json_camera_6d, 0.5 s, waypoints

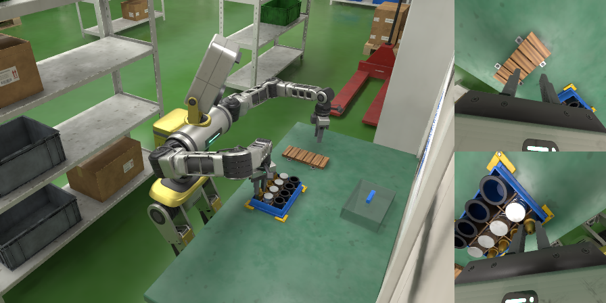R 131 154 1511, -1 82 57, -87 27 -41, 21. L 415 -66 1718, -1 82 57, 1 57 -82, 40. Base. Camera 1059, 1 -82 -57
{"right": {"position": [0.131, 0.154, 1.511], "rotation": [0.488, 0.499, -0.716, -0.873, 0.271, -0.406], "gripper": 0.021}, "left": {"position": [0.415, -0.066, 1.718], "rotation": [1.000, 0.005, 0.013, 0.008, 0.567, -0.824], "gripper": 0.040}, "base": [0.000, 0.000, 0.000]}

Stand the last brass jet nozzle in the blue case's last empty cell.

{"right": {"position": [0.130, 0.172, 1.523], "rotation": [0.487, 0.499, -0.717, -0.873, 0.272, -0.404], "gripper": 0.000}, "left": {"position": [0.415, -0.066, 1.718], "rotation": [1.000, 0.005, 0.013, 0.008, 0.567, -0.824], "gripper": 0.040}, "base": [0.000, 0.000, 0.000]}
